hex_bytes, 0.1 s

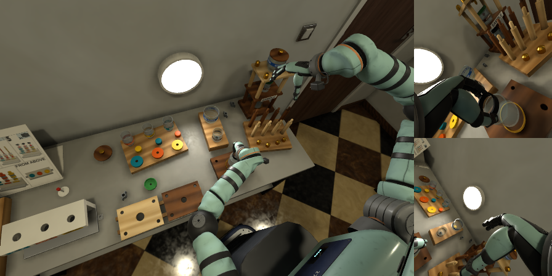R 280 442 448, 0 100 0, -58 0 81, 81, tips 13 -10 103, 20 89 104, 5 90 105. L 200 813 379, 0 100 -1, 19 -1 -98, 38, tips 13 -13 105, 20 -64 105, 5 -63 105. Base. Camera 965, 6 87 49, 100 -7 0

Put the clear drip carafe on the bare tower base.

8008008008008008000008008008008008008008008008007FC7FD818800800800B5B800800800800800800800800800800800800
